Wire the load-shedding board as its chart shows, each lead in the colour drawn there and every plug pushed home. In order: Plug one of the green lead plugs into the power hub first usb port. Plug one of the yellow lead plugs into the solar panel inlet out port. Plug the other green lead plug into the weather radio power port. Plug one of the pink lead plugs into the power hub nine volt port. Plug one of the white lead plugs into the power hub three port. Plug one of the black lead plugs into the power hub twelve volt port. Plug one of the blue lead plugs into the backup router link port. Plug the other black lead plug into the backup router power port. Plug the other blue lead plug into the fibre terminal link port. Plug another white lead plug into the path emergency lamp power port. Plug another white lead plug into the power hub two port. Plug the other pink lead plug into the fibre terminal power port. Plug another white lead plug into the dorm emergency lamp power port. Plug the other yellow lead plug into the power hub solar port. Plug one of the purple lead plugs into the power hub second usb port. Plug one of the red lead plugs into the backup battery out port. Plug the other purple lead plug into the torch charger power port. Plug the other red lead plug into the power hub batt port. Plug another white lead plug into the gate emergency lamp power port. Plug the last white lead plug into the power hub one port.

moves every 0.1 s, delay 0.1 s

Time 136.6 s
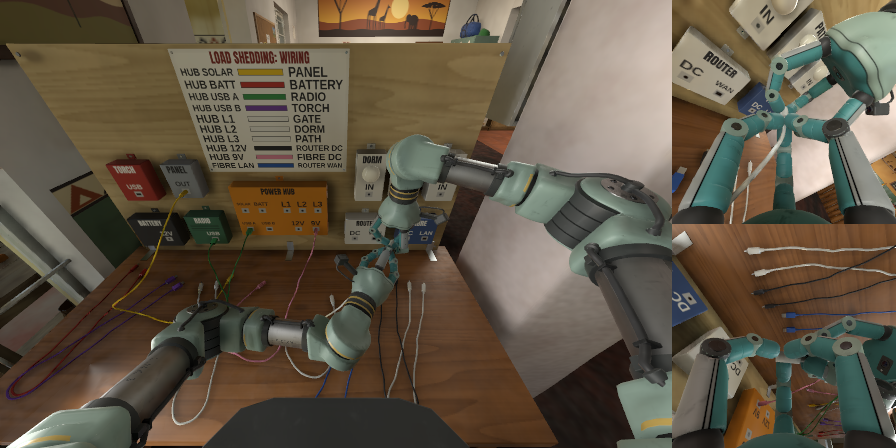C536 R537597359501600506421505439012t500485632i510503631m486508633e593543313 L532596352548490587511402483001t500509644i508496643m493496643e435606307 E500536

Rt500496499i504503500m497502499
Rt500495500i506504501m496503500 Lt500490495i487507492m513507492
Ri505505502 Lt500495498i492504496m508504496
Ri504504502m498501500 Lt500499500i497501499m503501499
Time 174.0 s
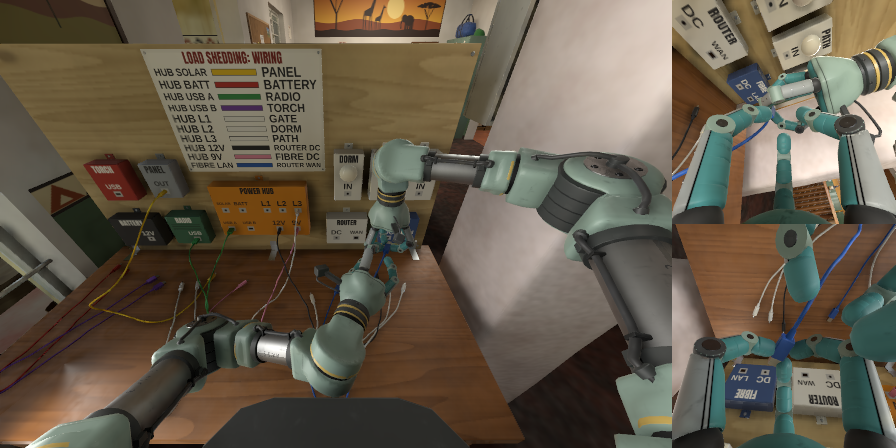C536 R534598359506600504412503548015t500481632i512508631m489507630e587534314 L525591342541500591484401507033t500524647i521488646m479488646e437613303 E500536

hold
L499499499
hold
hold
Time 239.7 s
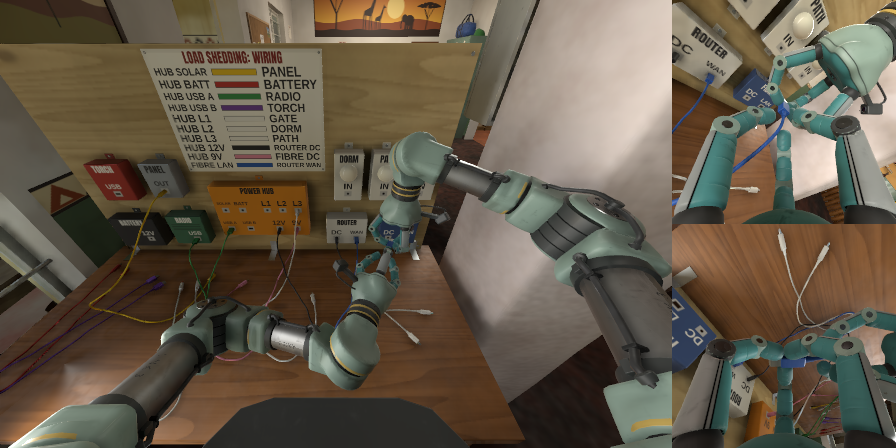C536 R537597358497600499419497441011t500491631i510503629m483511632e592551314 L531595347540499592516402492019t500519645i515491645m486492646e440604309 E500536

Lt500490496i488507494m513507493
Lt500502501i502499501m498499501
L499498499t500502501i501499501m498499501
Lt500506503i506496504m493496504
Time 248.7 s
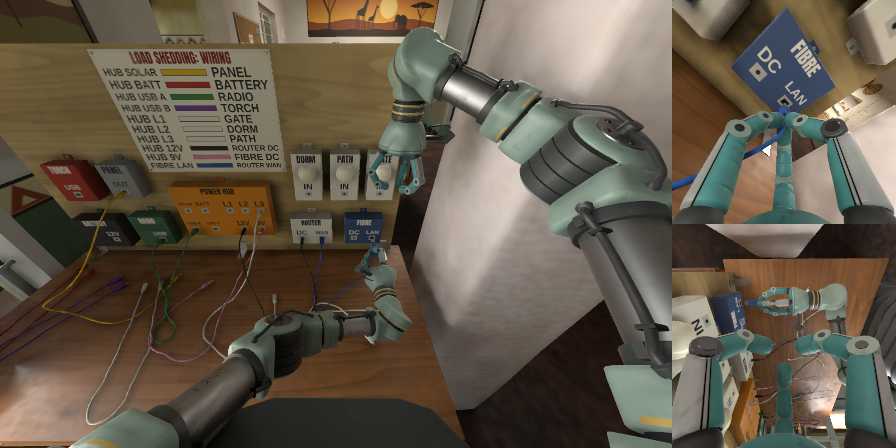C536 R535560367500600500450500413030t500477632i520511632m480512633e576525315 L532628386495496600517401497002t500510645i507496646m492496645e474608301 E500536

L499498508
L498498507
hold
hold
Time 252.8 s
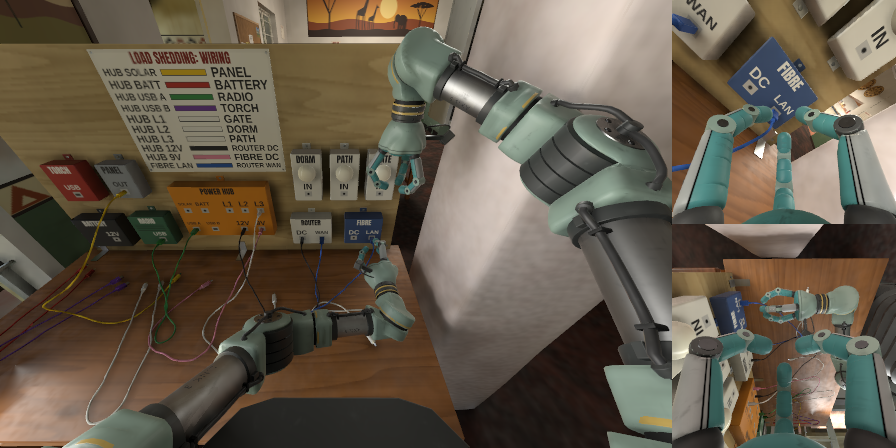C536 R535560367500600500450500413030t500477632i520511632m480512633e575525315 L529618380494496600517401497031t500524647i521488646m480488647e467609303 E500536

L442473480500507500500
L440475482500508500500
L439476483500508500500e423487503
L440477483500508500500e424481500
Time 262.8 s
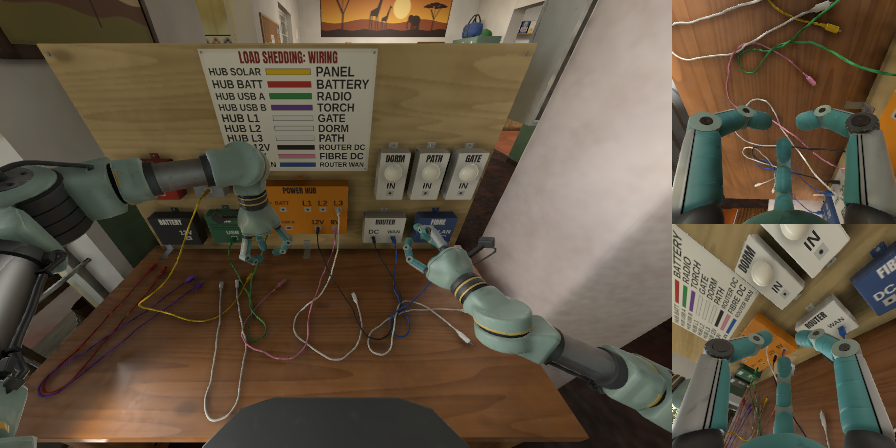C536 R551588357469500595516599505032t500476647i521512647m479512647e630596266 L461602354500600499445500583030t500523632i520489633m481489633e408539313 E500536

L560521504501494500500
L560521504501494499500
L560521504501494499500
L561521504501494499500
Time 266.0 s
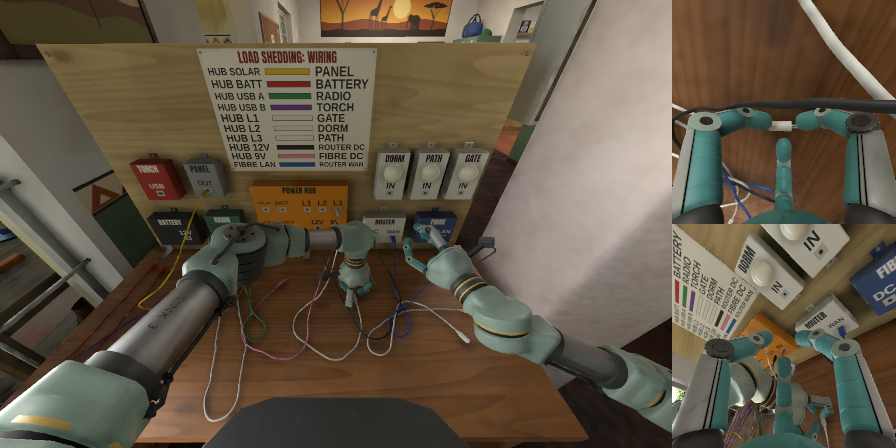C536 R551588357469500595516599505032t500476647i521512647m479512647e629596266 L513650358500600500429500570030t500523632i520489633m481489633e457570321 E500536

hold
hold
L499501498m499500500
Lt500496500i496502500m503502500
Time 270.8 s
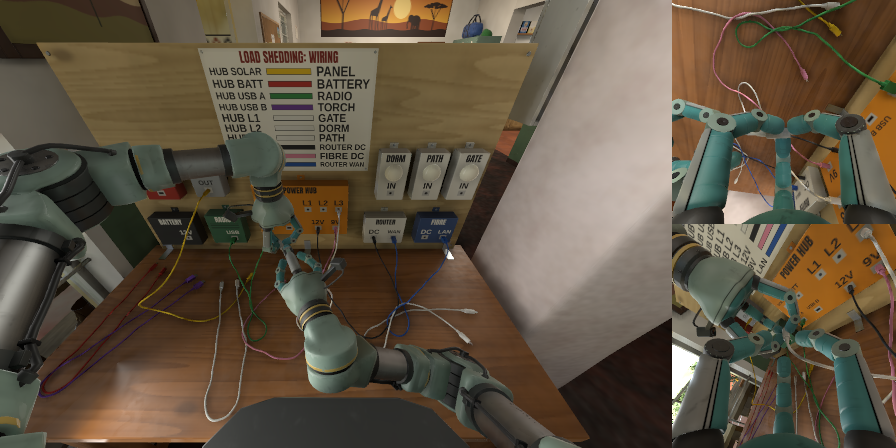C536 R474592343458500591516598507032t500476647i521512647m479512647e560625291 L464596358499600503424497565009t500513632i510497631m488492633e410533312 E500536

hold
hold
R501499499
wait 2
R497504503503499501500t500506500i496498500m505497500
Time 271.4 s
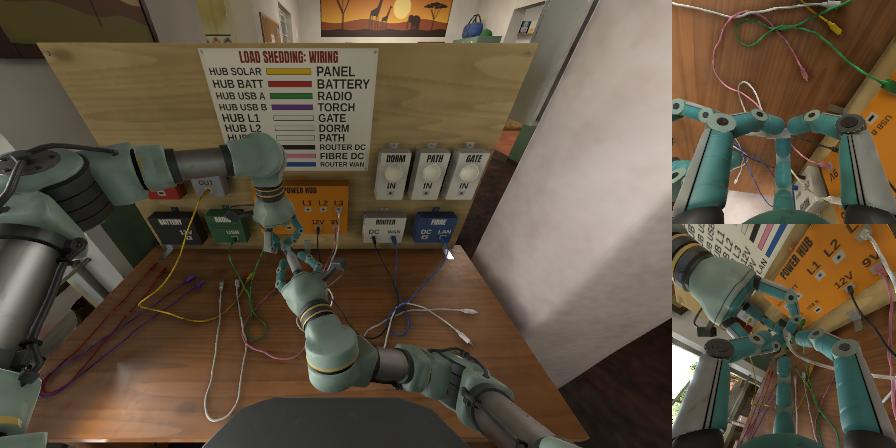C536 R475592343458500591516598507032t500476647i521512647m479512647e561625291 L465596358499600503424497565009t500513632i510497631m488492633e411533312 E500536

R492510508506499503500
R489512513507498503500t500506500i496498500
R488510514506498503500t500502499i497498499m503498499
R490505514t500507497i491495496m509495496
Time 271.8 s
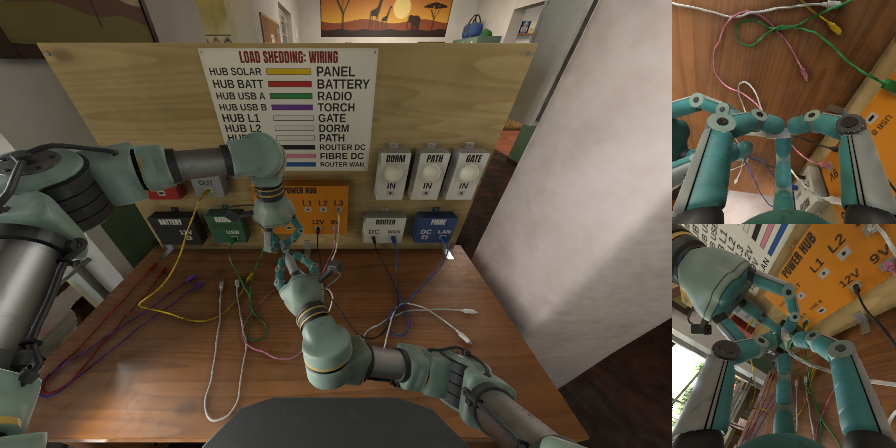C536 R471595347457493590513598514021t500483647i517510647m484509647e562624292 L465596358499600503424497565009t500513632i510497631m488492633e411533312 E500536

R493501513502499501500t500501500i498499500m501500500
R496498508t500499501
hold
R500498500m498501501
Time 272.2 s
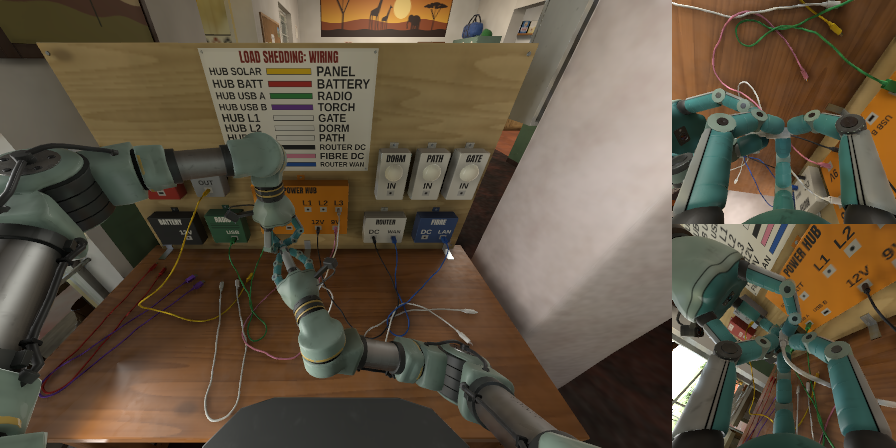C536 R469596351456491590512598515017t500483647i514508646m486508646e562623294 L465596358499600503424497565009t500513632i510497631m488492633e411533312 E500536

Rt500504500i497498500m503498500
Rt500505500i496498500m504497500
Rt500505500i496498500
Rt500504499i495497498m505497498
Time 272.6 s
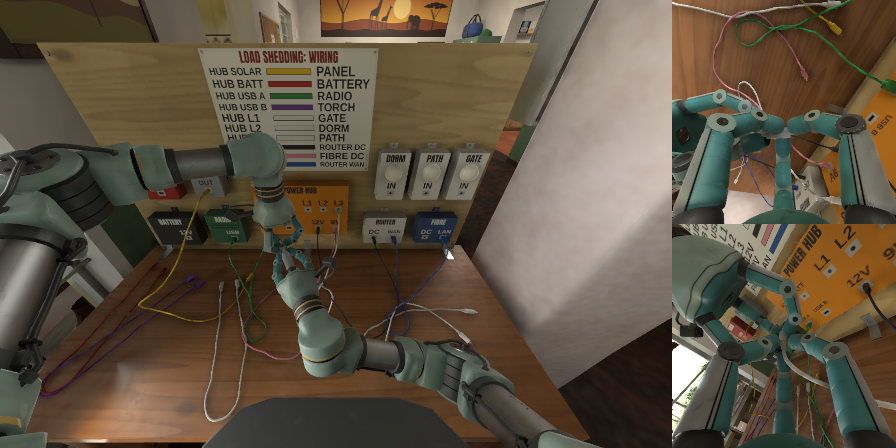C536 R469596351456491590512598515011t500487647i512507646m488507647e561623294 L465596358499600503424497565009t500513632i510497631m488492633e410533312 E500536

Rt500501500i499499500m501499500
R500499501
R499498503t500504500i498499501m502499501
R499498503t500505500i497498500m504498500
Rt500501500i496498500m505498500
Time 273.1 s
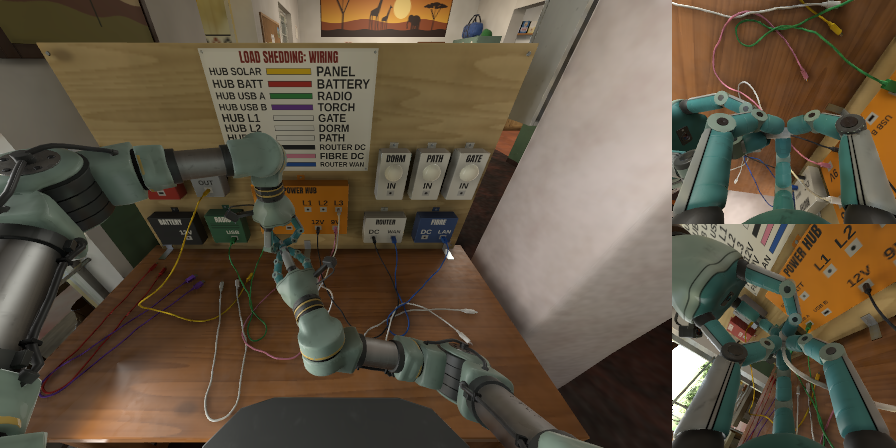C536 R469596352456491590512598515007t500489647i510505646m490505647e561622294 L465596358499600503424497565010t500513632i510497631m488492633e410533312 E500536

Rt500503499i496498498m504498498 Li495499498m509505494
Rt500509495i489493493m511493493 Lt500495497i494499497m510506493
Rt500515491i482490487m518489487 Li493500497m511506493
Rt500518490i479488485m521488485 Li493500496m511507492
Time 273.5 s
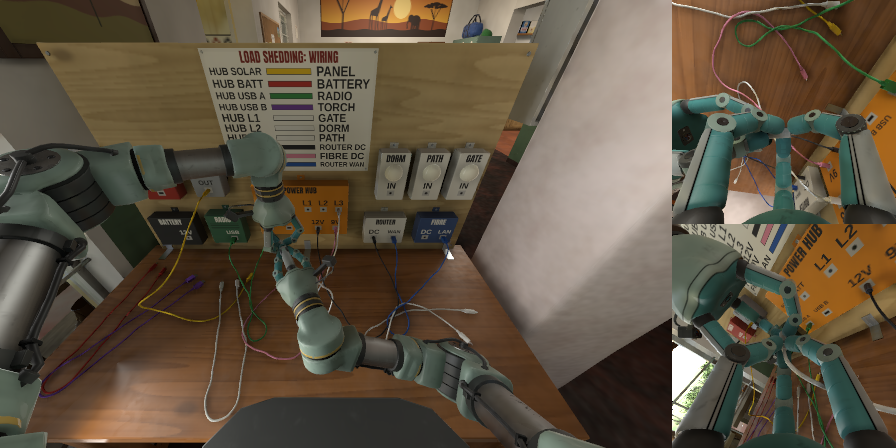C536 R469596352456491590512598515002t500491647i508504646m492505647e561622294 L465596358499600503424497565010t500513632i510497631m488492633e410533312 E500536

Lt500495497
Rt500516491 Li494500497m510506493
Ri480488486 Li493500496m511506493
hold
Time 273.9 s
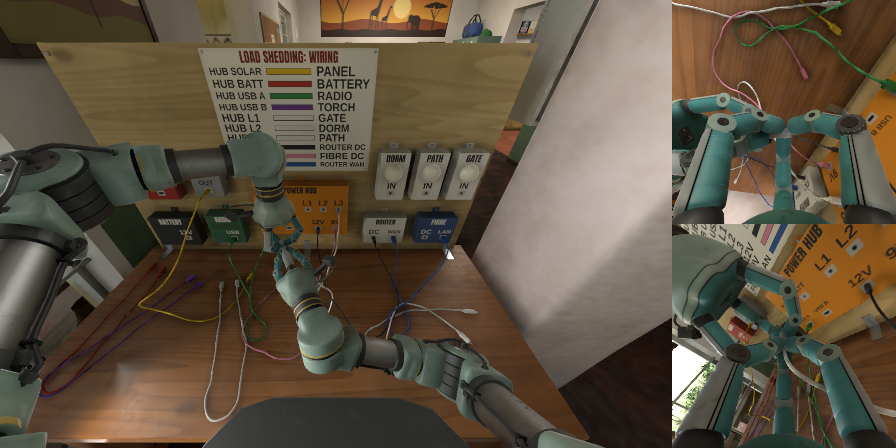C536 R469596352456491590512598515001t500492646i507505646m492505647e561622294 L465596358499600503424497565009t500513632i510498631m488492633e411533312 E500536

hold
Lt500497498i496500498m506503496
Lt500501500i499500500m501500500
Lt500502500i501499500m499499500
Lt500503500i503498500m498499500
Lt500503500i504497500m497498500
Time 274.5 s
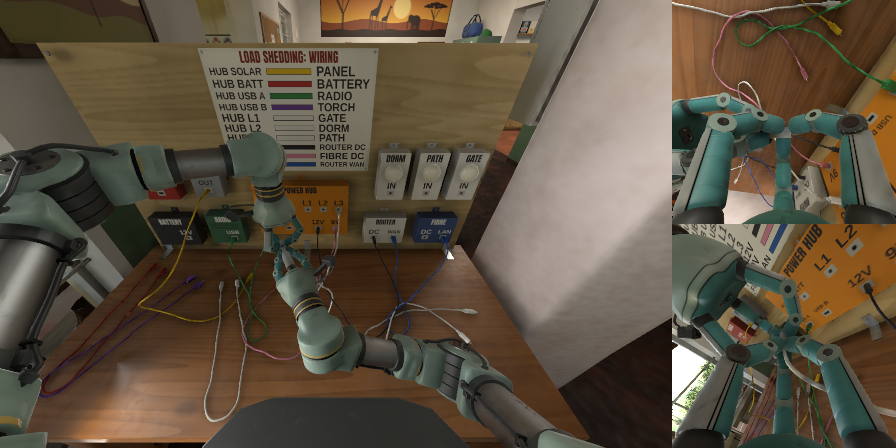C536 R469596352456491590512598515001t500492646i507505646m492505647e561622294 L465596358499600503424497565011t500515632i510498631m486491633e411533312 E500536

Lt500506500i507495500m495497499
Li506495501
Lt500503500i504495501m498500499
Lm500501500
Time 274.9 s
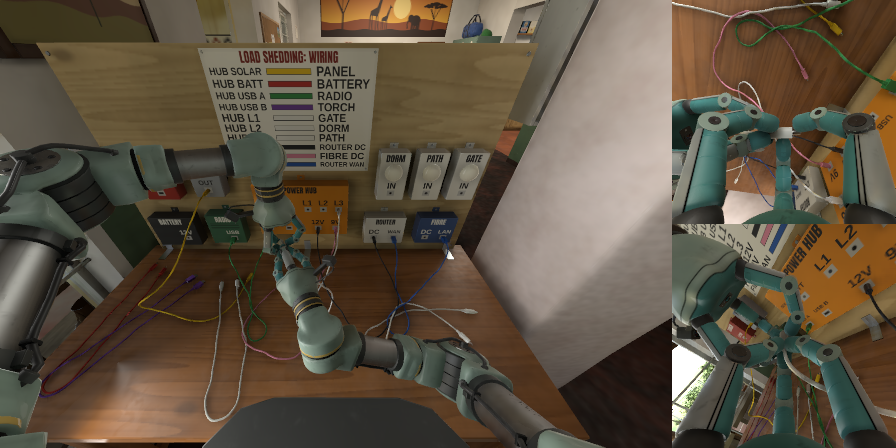C536 R469596352456491590512598515001t500492646i507505646m492505647e561622294 L465596358499600503424497565024t500521632i517493631m482489632e411533312 E500536

Li501498501
hold
Li501498501
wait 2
L498494502
L495489506i501498501
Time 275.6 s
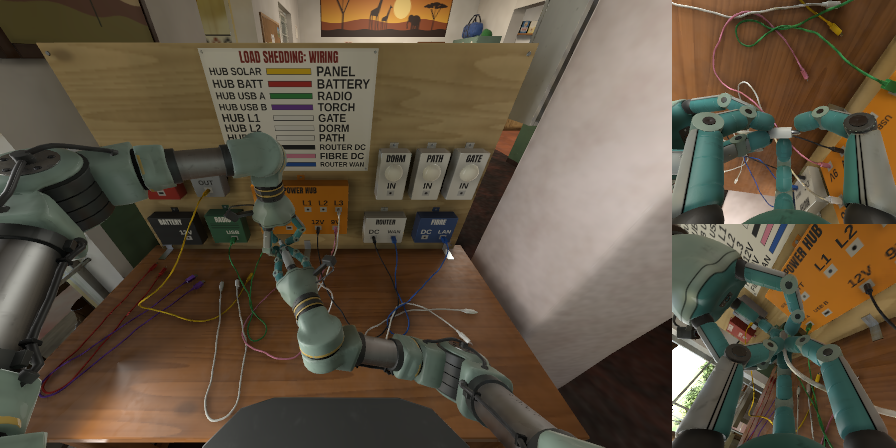C536 R469596352456491590512598515001t500492646i507505646m492505647e561622294 L465596358499600503424497565026t500521632i518490632m482490632e410533312 E500536

L492478508
L489470506500501500500i500501500
L479466501500505500500i500501500
R502498499 L466469495499509500500
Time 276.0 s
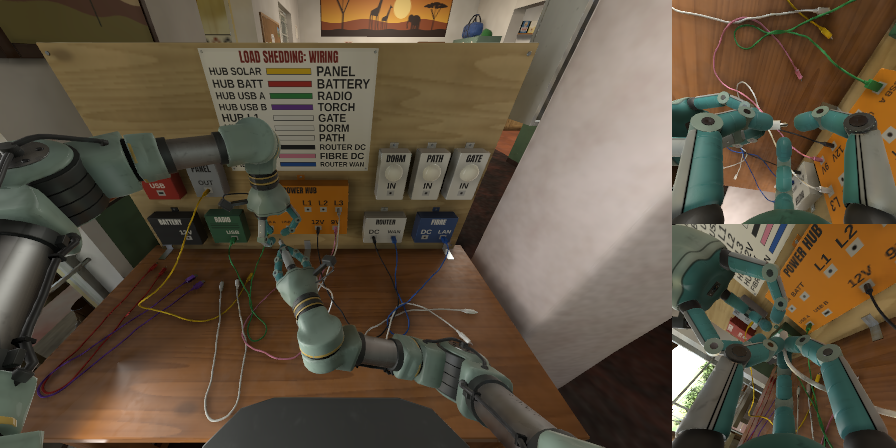C536 R469596352456491590512598515001t500492646i507505646m492505647e561622294 L461589361499600503424497565026t500521632i519489633m482490632e410531312 E500536

R510497501500502500500 L453480491499514500500
R522496505500503500500 L446491487498518500500
R537494509499505500500 L447499487498518500500e463510480
R550493512499506500500 L452502487498517500500
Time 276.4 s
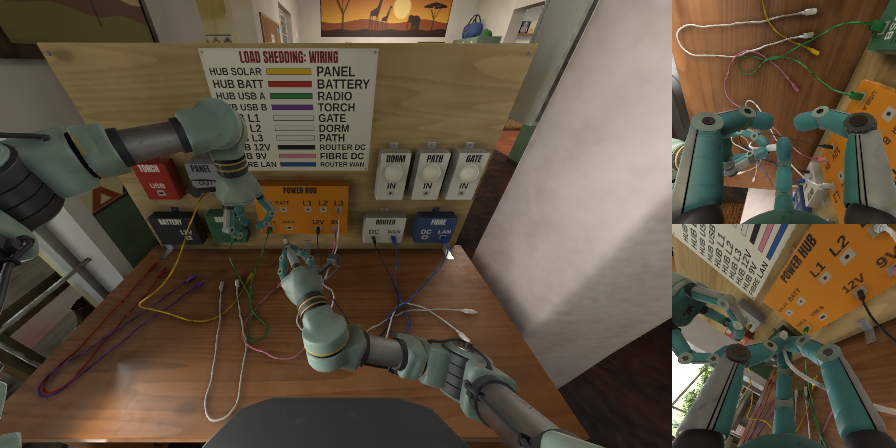C536 R475595354459492591512598515001t500492646i507505646m492505647e566622294 L443583358500600501438499579026t500521632i519490633m482490632e397530304 E500536

R560491513499507500500 L463502490499514500500
R565491514498508500500 L473501491499510500500
R566490515498508500500 L484500495500506500500
R566490516498508499500
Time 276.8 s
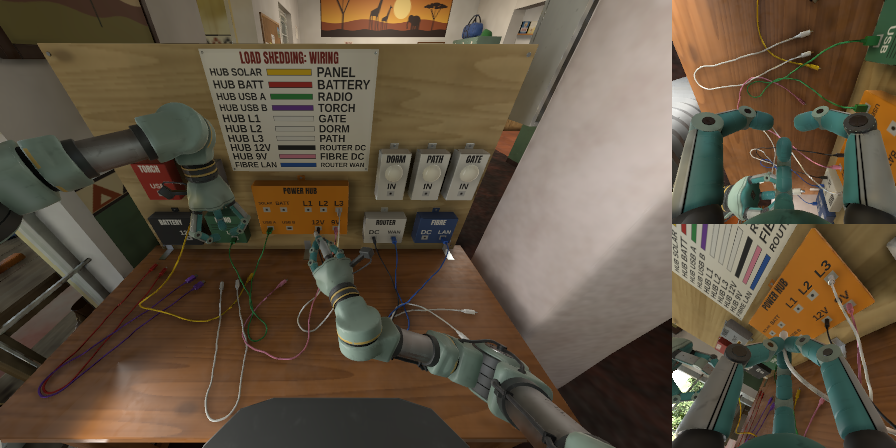C536 R496593359467494594514598511001t500492646i507505646m492505647e581619292 L432585355501600500449500586026t500521632i519490633m482490632e389533299 E500536

R566490516499508499500
R566489515499509500500
R566489515498509500500
R566490515498509500500
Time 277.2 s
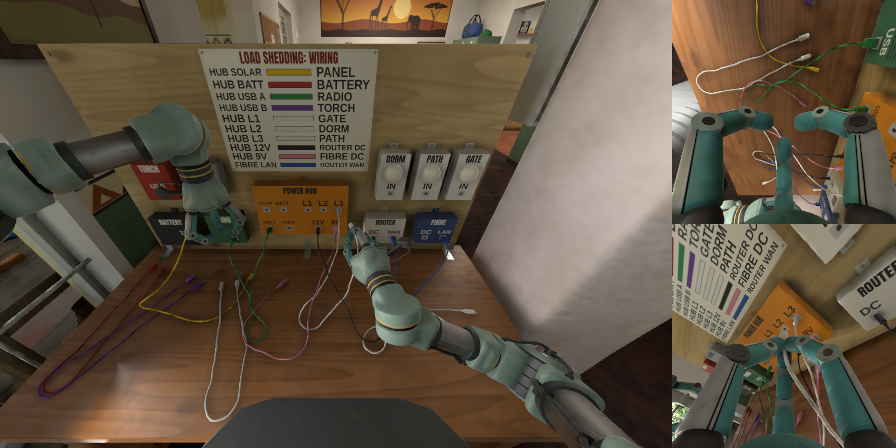C536 R516590364475495597515598509001t500492646i507504646m492505647e593615290 L431585355500600500450500587026t500521632i519490633m482490632e389533299 E500536

R566490515498508500500
R566490515499508500500
R566489516499508500500
R565489516498509499500
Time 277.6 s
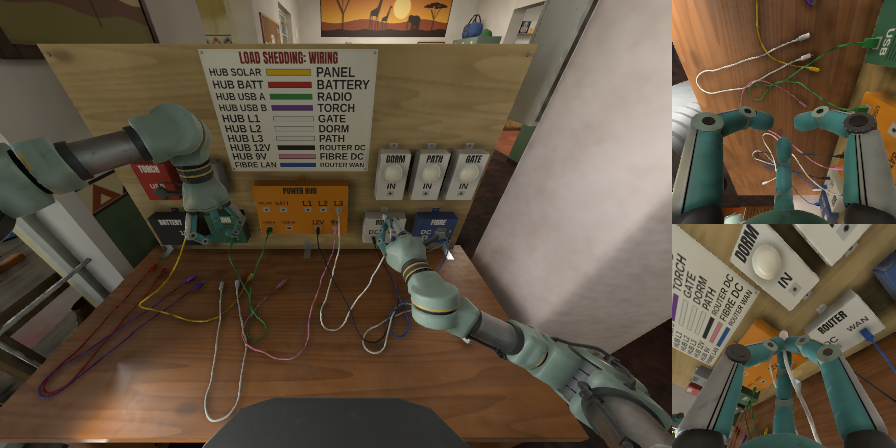C536 R541587371486498599516599505001t500492646i507504646m492505647e611606283 L431585355500600500450500587026t500521632i519490633m482490632e389533299 E500536

R564490516498509499500
R562490517498508499500
R555492521499507500500 L500499498
R545492525499506500500
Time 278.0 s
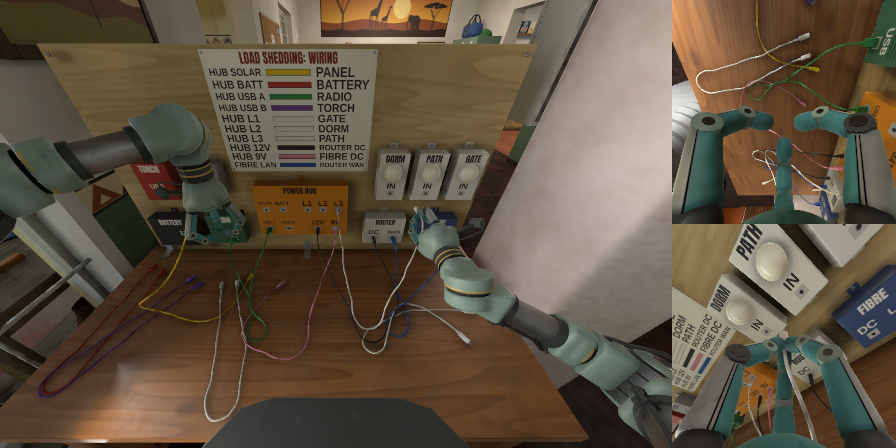C536 R563584378495500600517599501001t500492646i507504646m492505647e622597278 L431585355500600500450500587026t500521632i519490633m482490632e388533299 E500536

R528495527
R514496526
R504498517
R500498508
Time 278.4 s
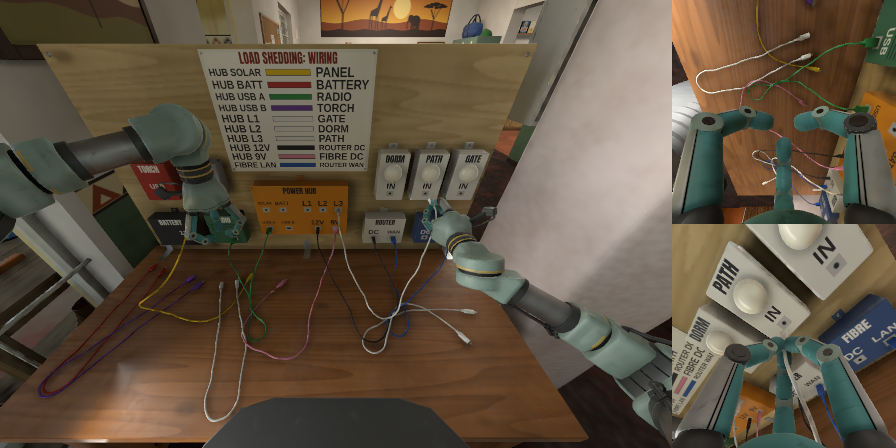C536 R570583386498501600517599500001t500492646i507504646m492505647e622594280 L431585355500600500450500587026t500521632i519490633m482490632e388533299 E500536

hold
hold
hold
hold
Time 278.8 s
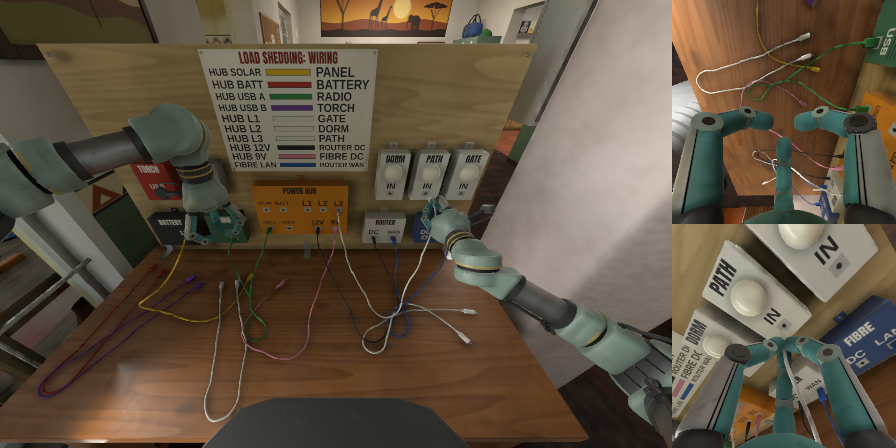C536 R570583387498501600517599500001t500492646i507504646m492505647e622594280 L431585355500600500450500587026t500521632i519490633m482490632e388533299 E500536

hold
hold
R499499499 L499499499
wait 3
R499499505
R499499511500499500500
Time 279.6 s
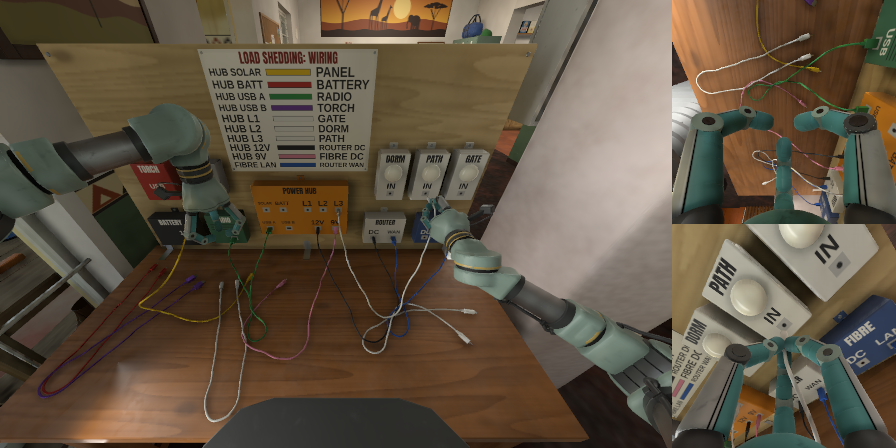C536 R570583387498501600517599500001t500492646i507504646m492505647e622594280 L431585355500600500450500587026t500521632i519490633m482490632e388533299 E500536

R500499513
R500499512
R500499509
R500498507
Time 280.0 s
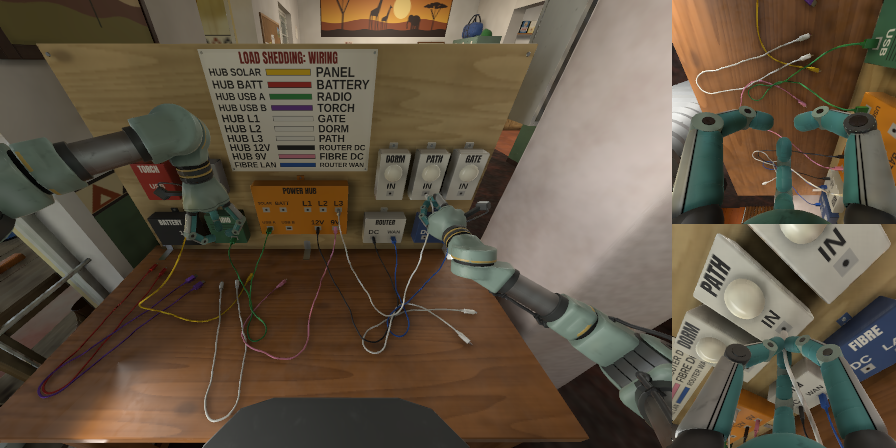C536 R570584392498501600517599500001t500492646i507504646m492505647e620594283 L431585355500600500450500587026t500521632i519490633m482490632e388533299 E500536

hold
hold
hold
hold
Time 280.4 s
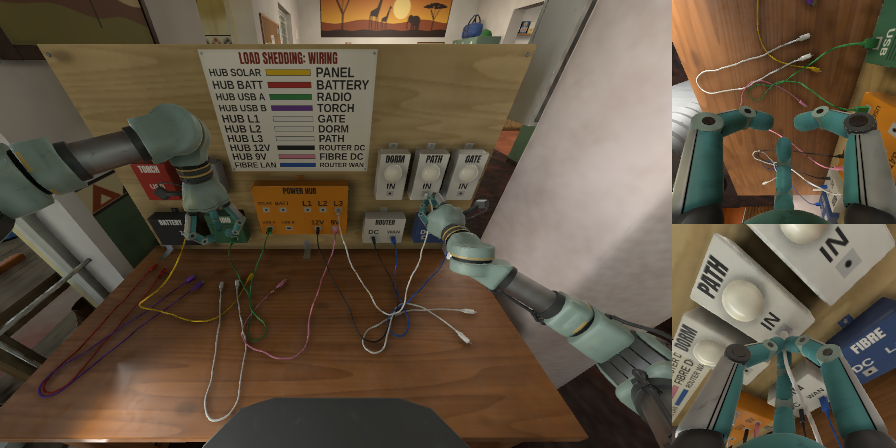C536 R570584393498501600517599500001t500492646i507504646m492505647e620594284 L431585355500600500450500587026t500521632i519490633m482490632e388533299 E500536

R499498503
R499498506
R499498508
R500499509
R500499510
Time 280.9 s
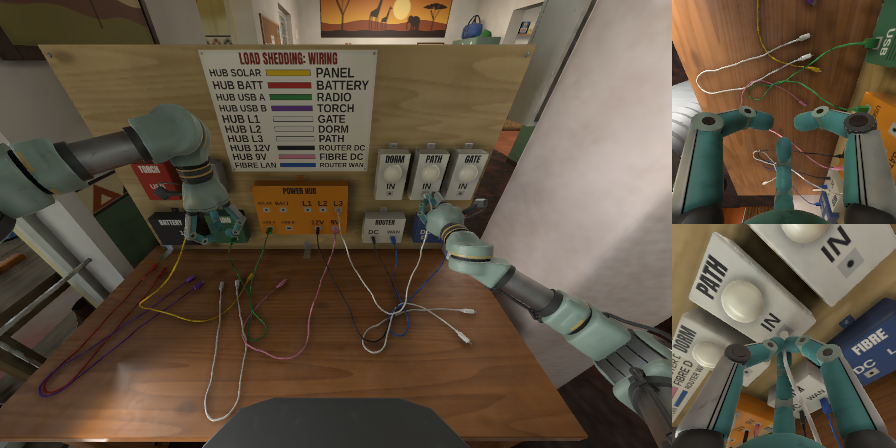C536 R570583395498501600517599500001t500492646i507504646m492505646e619594285 L431585355500600500450500587026t500521632i519490633m482490632e388534300 E500536

R500499511
R499499509
hold
R499499503
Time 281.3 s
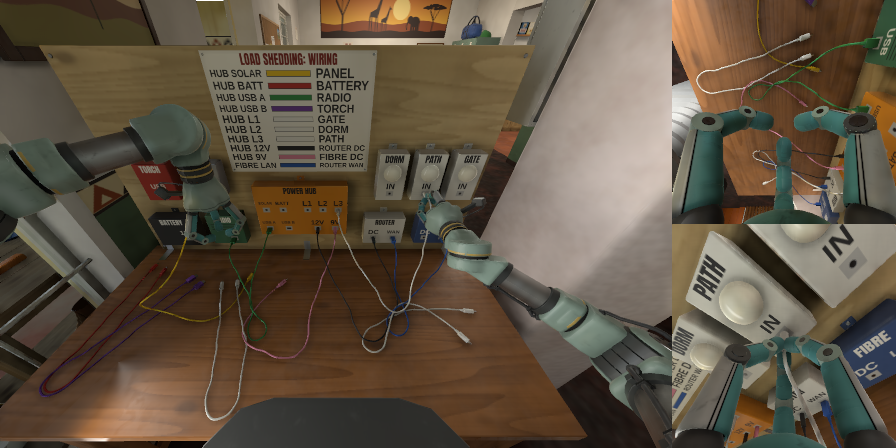C536 R570583396498501600517599500001t500492646i507504646m492505646e618594287 L431585356500600500450500587026t500521632i519490633m482490632e388534300 E500536

R500499500
R500499498
R499499496
R499499496
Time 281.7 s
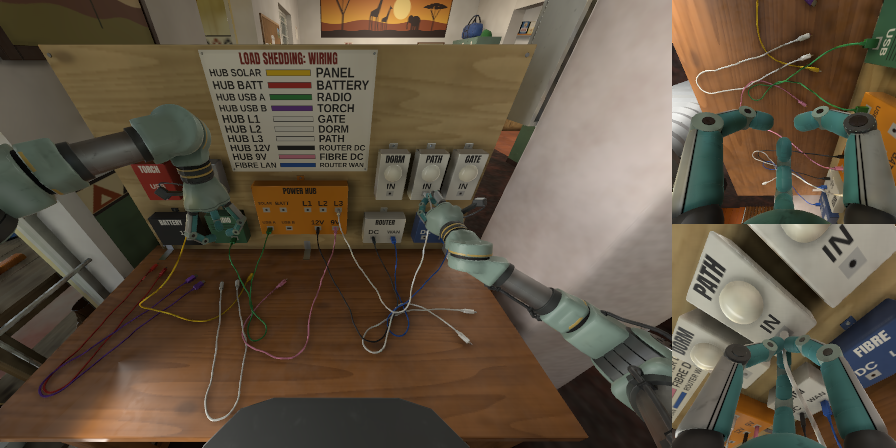C536 R570583395498501600517599500001t500492646i507504646m492504646e619594285 L431585355500600500450500587026t500521632i519490633m482490632e389534299 E500536

hold
hold
R499499498i481489487 L494506499500498500500t500502501i501499500m498499501
R499499499t500508494i488493491m513493491 L488516501500495500500
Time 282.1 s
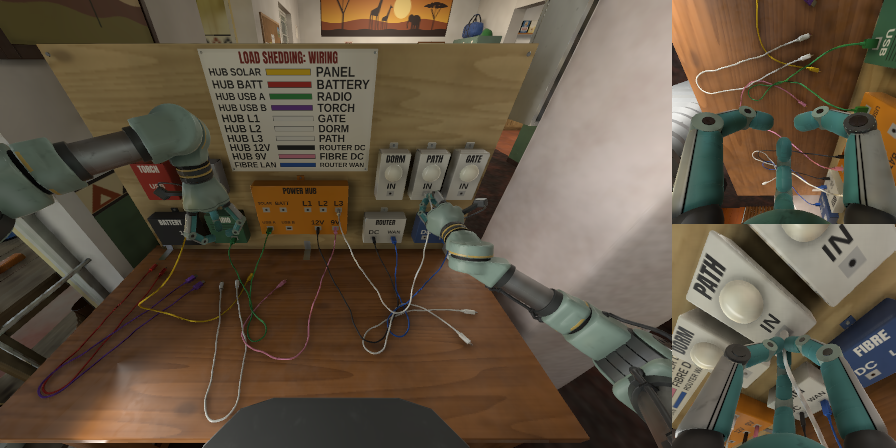C536 R570583394498501600517599500001t500492646i507504646m492505646e619594284 L431585355500600500450500586026t500521632i519489633m482490632e388534298 E500536

R499499500t500495498i502501497m498501497 L480529503500492500500t500502500m498499500
R499498498t500486500i512507500m488507500 L475539504500490500500
R499493490t500485501i514509501m486508501 L471546505500488500500
R500487480t500488502i513508503m487507502 L468550505500486501500
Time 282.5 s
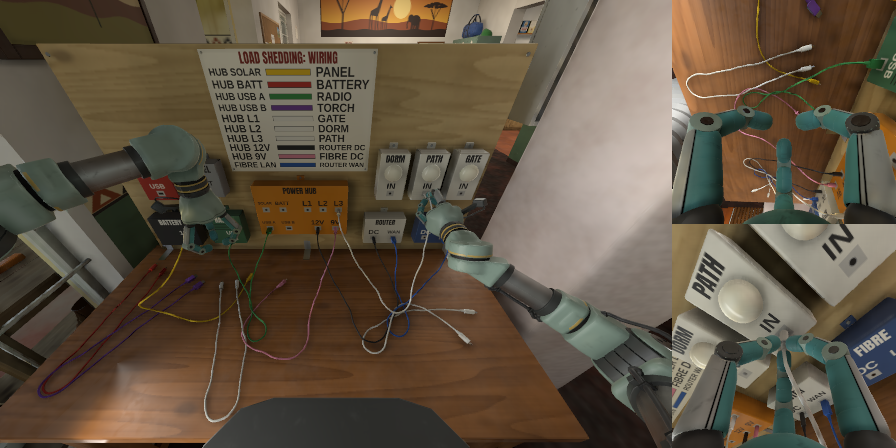C536 R570583394498501600517599500021t500480646i516509645m484509646e619594284 L423598357500600500441500580030t500523632i520489633m480489633e384541297 E500536

R498479469t500495501i506504502m494503501 L468552505500486501500
R493475461500499500500t500499500i501501500m499501500 L470554505500487500500
R477480460500497500500 L475556504500490500500
R462490463500495500500 L479558503501492500500
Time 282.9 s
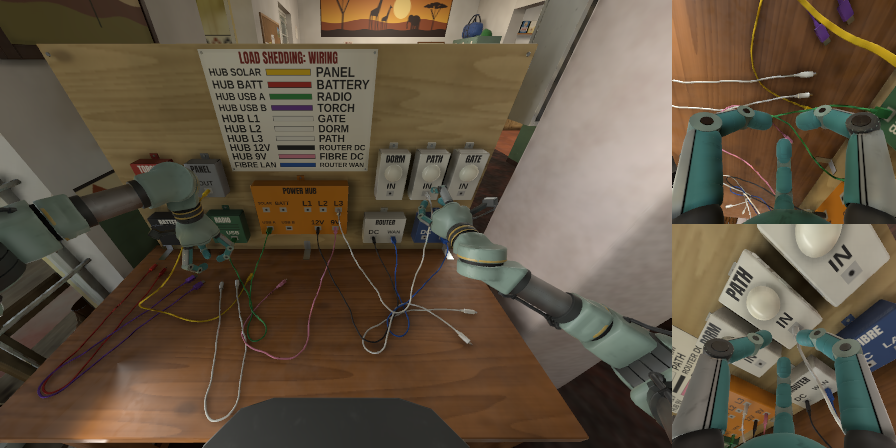C536 R568577384497501600517599500033t500476647i521512647m479512647e623592281 L414614359500600499430501571030t500523632i520489633m480489632e382550296 E500536

R449501470500493500500e484513512 L486556502501494501500
R443508474500492500500e477518516 L493552501e504526503
R441510476500492500500 L498542500
R441511477500492500500 L500530499
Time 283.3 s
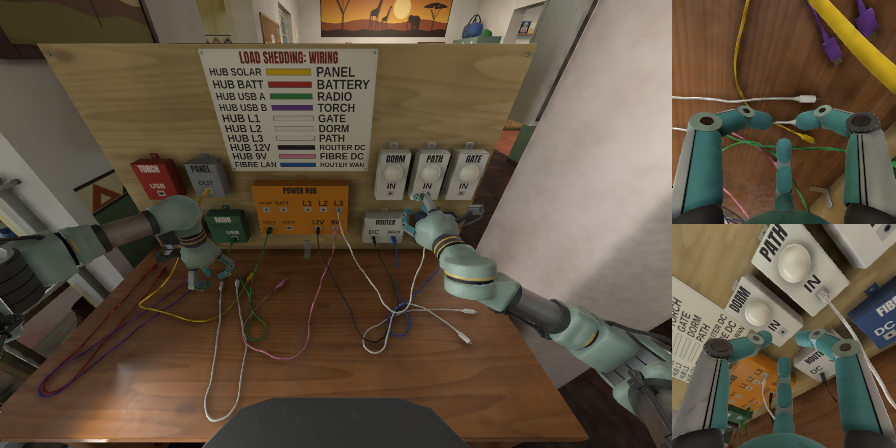C536 R551578374489501599517599501033t500476647i521512646m479512647e619595284 L410633360500600499425500567030t500523632i520489633m480489632e382560296 E500536

R442511477501493500500 L500517498
R442512476501492500500
R442512476501492500500
R442511477500492500500
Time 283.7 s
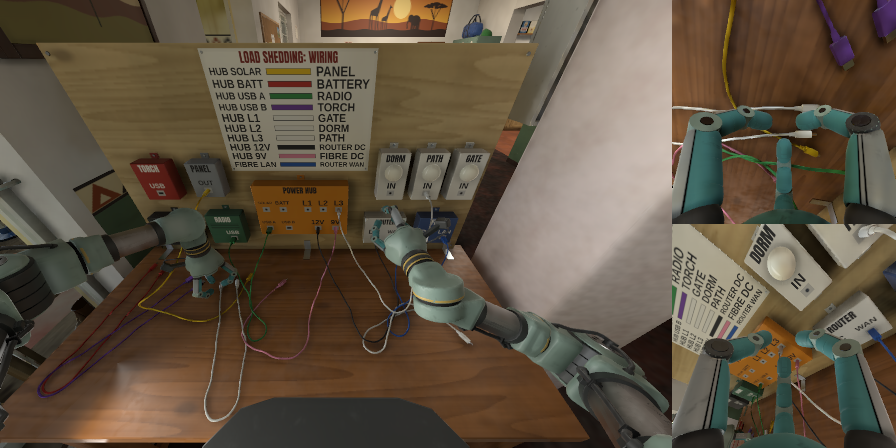C536 R528582365479500598517598503033t500476647i521512646m479512647e604605290 L409639360499600500425500567030t500523632i520489633m480489632e382564296 E500536

R445511479500493500500
R450510481500493500500
R460508484
R471505487500496500500
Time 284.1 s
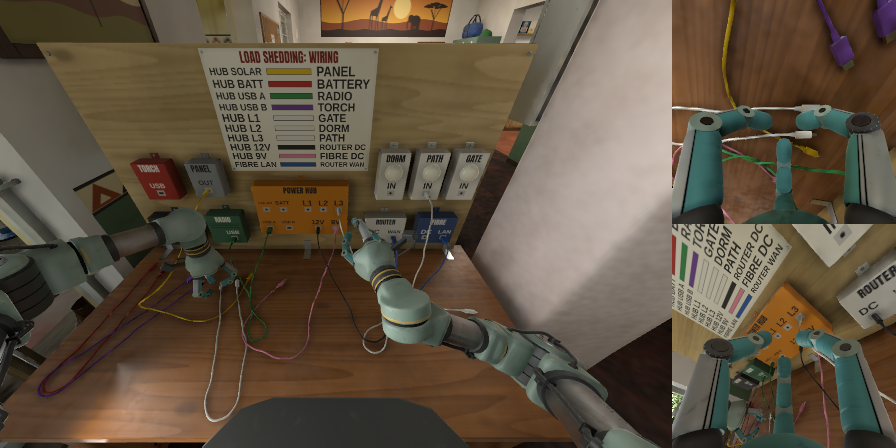C536 R512586360472500596517598504033t500476647i521512646m479512647e594611293 L409640360499600500425500567030t500523632i520489633m480489632e383564296 E500536

R484502492
hold
R499500498
hold
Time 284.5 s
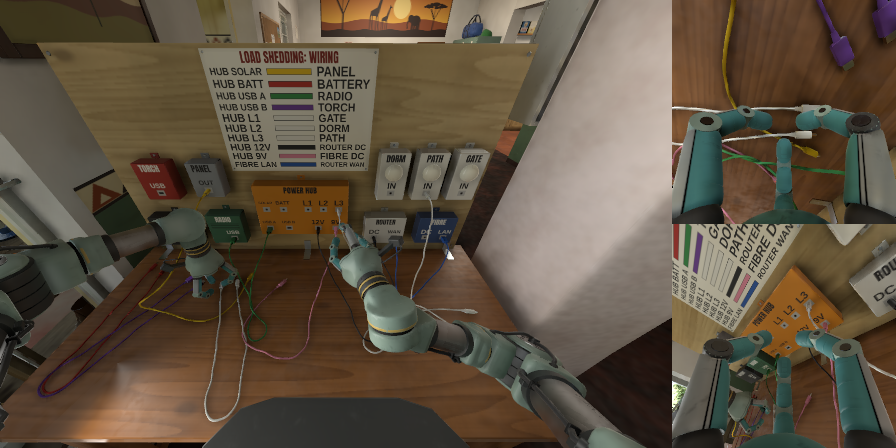C536 R506587357469501595517598505033t500476647i521512646m479512647e588614294 L409639360499600500425500567030t500523632i520489633m480489632e383564296 E500536

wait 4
R502498499 L502498499
hold
hold
hold
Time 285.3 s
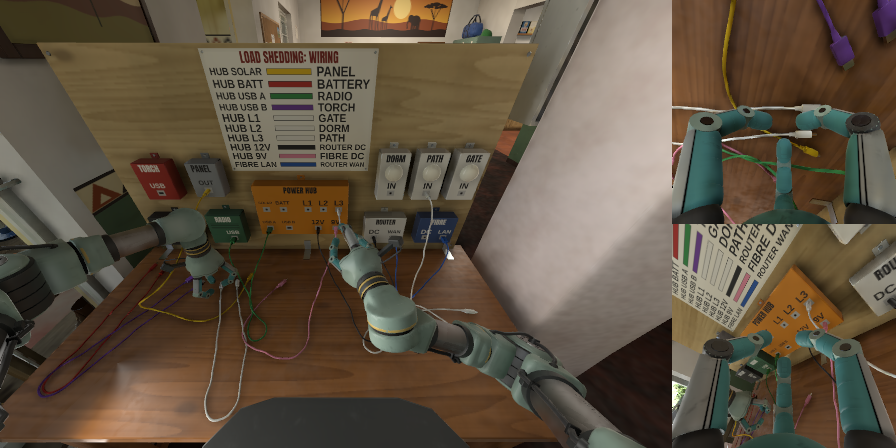C536 R506587357469501595517598505033t500476647i521512646m479512647e588614294 L410639360500600500425500566030t500523632i520489633m480489632e383564296 E500536

L502507499
L503516500500500499500
L507522506
L511520514
